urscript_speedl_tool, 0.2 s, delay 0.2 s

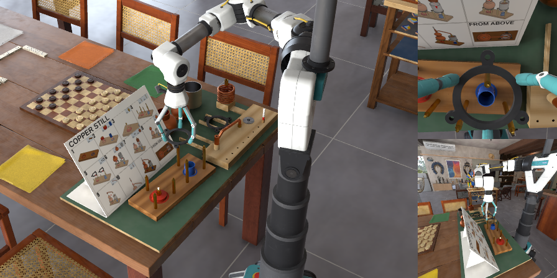R -104 1316 1658, 0 100 0, 91 0 40, 86, tips 0 -48 199, 41 24 199, -45 27 200. Base. Camera 1496, 0 63 78, 100 0 0

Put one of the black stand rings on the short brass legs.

speedl(in_tool([-0.163, -0.159, 0.029, 0.00, 0.00, 0.05]), a=5)
rq_move(151)
set_thumb([0.000, 0.000, 0.000])
set_index([0.000, 0.000, 0.000])
set_middle([0.000, 0.000, 0.000])
set_base([0.000, 0.000, 0.00])
